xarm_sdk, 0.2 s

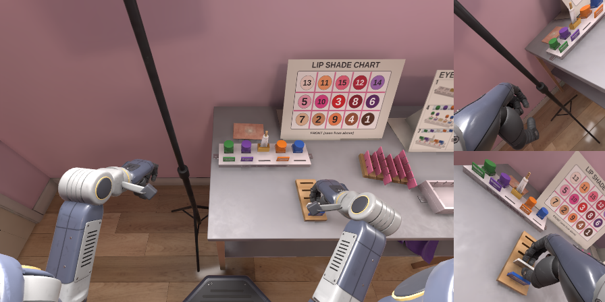R 374 -282 39, -1 0 -100, 100 0 -1, 9, tips 15 35 124, 24 59 125, 6 59 125, -10 40 66, -21 39 60. L 402 228 97, 0 0 -100, -98 20 0, 11, tips 17 -29 107, 17 -65 108, 6 -43 74, -10 -40 66, -22 -39 59. Base. Head 0 53. Camera 106 1 662, 61 0 -80, 0 -100 0
right.set_servo_cartesian([374.4, -281.6, 39.1, -179.6, 0.2, 90.3])
right.set_gripper_position(79)
right.move_thumb(14.9, 34.9, 124.0)
right.move_index(23.9, 58.8, 125.0)
right.move_middle(6.4, 58.9, 125.4)
right.move_ring(-9.9, 40.2, 65.9)
right.move_little(-21.1, 39.4, 59.8)
left.set_servo_cartesian([402.3, 227.8, 97.2, 179.9, 0.0, -101.5])
left.set_gripper_position(95)
left.move_thumb(17.3, -28.6, 106.5)
left.move_index(17.4, -65.4, 107.7)
left.move_middle(6.3, -43.2, 74.2)
left.move_ring(-9.8, -40.3, 66.2)
left.move_little(-21.5, -38.9, 59.4)
base.move(0.0, 0.0, 0.0)
head.move(0.1, 52.7)

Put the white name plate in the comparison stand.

right.set_servo_cartesian([374.5, -281.7, 39.3, -179.6, 0.2, 90.2])
right.set_gripper_position(23)
right.move_thumb(14.9, 38.4, 124.0)
right.move_index(23.9, 55.3, 125.0)
right.move_middle(6.4, 53.9, 125.4)
right.move_ring(-9.9, 40.5, 65.6)
right.move_little(-21.6, 39.4, 59.1)
left.set_servo_cartesian([402.3, 227.9, 97.3, 180.0, 0.0, -101.6])
left.set_gripper_position(93)
left.move_thumb(17.2, -28.4, 106.5)
left.move_index(17.2, -65.4, 107.6)
left.move_middle(6.3, -43.3, 74.3)
left.move_ring(-9.9, -40.1, 65.8)
left.move_little(-21.1, -39.4, 59.1)
base.move(0.1, -0.1, 0.0)
